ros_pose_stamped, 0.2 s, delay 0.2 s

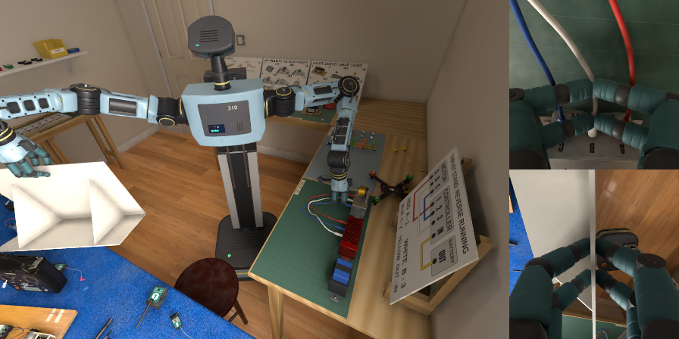R 404 -551 391, -17 0 -99, -99 0 17, 0, tips 19 -6 130, 19 6 130, -19 6 130, -19 -6 130. L 259 465 16, 9 18 -98, -90 44 0, 0, tips 19 5 108, 19 -7 108, -19 -6 109, -19 6 109. Base. Camera 986 129 800, -78 -3 -62, 2 100 -8
right_pose: {position: {x: 0.4040, y: -0.5511, z: 0.3906}, orientation: {x: 0.703, y: -0.706, z: -0.060, w: 0.061}}
right_gripper: {position: 0.0000}
right_thumb: {thumb_x: 0.0189, thumb_y: -0.0060, thumb_z: 0.1300}
right_index: {index_x: 0.0186, index_y: 0.0058, index_z: 0.1299}
right_middle: {middle_x: -0.0186, middle_y: 0.0058, middle_z: 0.1299}
right_ring: {ring_x: -0.0186, ring_y: -0.0060, ring_z: 0.1300}
left_pose: {position: {x: 0.2592, y: 0.4645, z: 0.0163}, orientation: {x: -0.526, y: 0.845, z: 0.052, w: 0.089}}
left_gripper: {position: 0.0000}
left_thumb: {thumb_x: 0.0186, thumb_y: 0.0049, thumb_z: 0.1085}
left_index: {index_x: 0.0186, index_y: -0.0072, index_z: 0.1084}
left_middle: {middle_x: -0.0186, middle_y: -0.0061, middle_z: 0.1086}
left_ring: {ring_x: -0.0186, ring_y: 0.0061, ring_z: 0.1090}
base: {forward: 0.0000, left: 0.0000, turn_left: 0.000}

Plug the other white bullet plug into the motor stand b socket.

right_pose: {position: {x: 0.4045, y: -0.5493, z: 0.3922}, orientation: {x: 0.703, y: -0.706, z: -0.059, w: 0.062}}
right_thumb: {thumb_x: 0.0191, thumb_y: 0.0219, thumb_z: 0.1111}
right_index: {index_x: 0.0186, index_y: -0.0352, index_z: 0.0894}
right_middle: {middle_x: -0.0176, middle_y: -0.0352, middle_z: 0.0899}
right_ring: {ring_x: -0.0186, ring_y: 0.0340, ring_z: 0.0950}
left_pose: {position: {x: 0.2596, y: 0.4669, z: 0.0164}, orientation: {x: -0.527, y: 0.844, z: 0.052, w: 0.088}}
left_thumb: {thumb_x: 0.0186, thumb_y: -0.0033, thumb_z: 0.1021}
left_index: {index_x: 0.0186, index_y: 0.0047, index_z: 0.0983}
left_middle: {middle_x: -0.0186, middle_y: 0.0067, middle_z: 0.0980}
left_ring: {ring_x: -0.0186, ring_y: -0.0065, ring_z: 0.0983}
